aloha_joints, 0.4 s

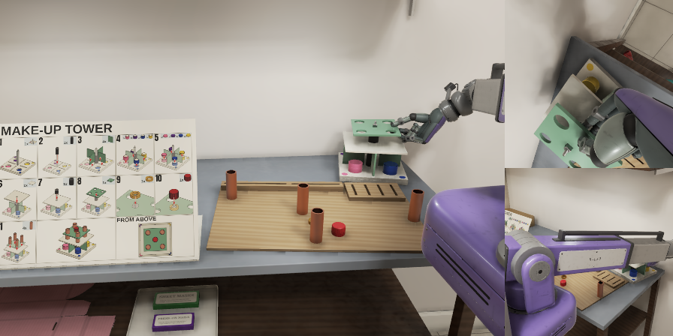R joints 21 78 200 53 -78 72, 769 -61 142, 33 94 -3, 14 -8 -99, 3, tips 15 39 121, 23 58 122, 6 56 123, -8 29 64, -17 31 57. Torso joints 695. Base. Camera -376 524 538, 91 -13 -39, -14 -99 -1
[0.362, 1.366, 0.200, 0.923, -1.367, 1.259, 0.03, 0.015, 0.039, 0.121, 0.023, 0.058, 0.122, 0.006, 0.056, 0.123, -0.008, 0.029, 0.064, -0.017, 0.031, 0.057, 0.695, 0.000, 0.000, 0.000]

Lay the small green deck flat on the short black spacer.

[0.361, 1.366, 0.200, 0.923, -1.366, 1.259, 0.09, 0.015, 0.035, 0.122, 0.023, 0.062, 0.123, 0.006, 0.060, 0.123, -0.008, 0.029, 0.063, -0.017, 0.031, 0.058, 0.695, 0.000, 0.000, 0.000]
